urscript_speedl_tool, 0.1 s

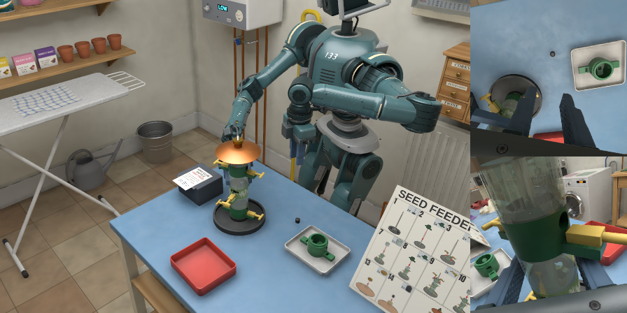R -3 741 1016, 10 18 -98, -99 0 -11, 57. L 165 651 996, 1 100 1, 32 0 -95, 30. Base. Camera 1788, -1 54 84, 100 2 0

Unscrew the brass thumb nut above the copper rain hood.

speedl(in_tool([0.000, 0.000, 0.000, 0.00, 0.00, 0.00]), a=5) # right
rq_move(142) # right
speedl(in_tool([-0.121, -0.055, -0.218, 0.01, -0.01, 0.07]), a=5) # left
rq_move(154) # left
set_base([0.000, 0.000, 0.00])
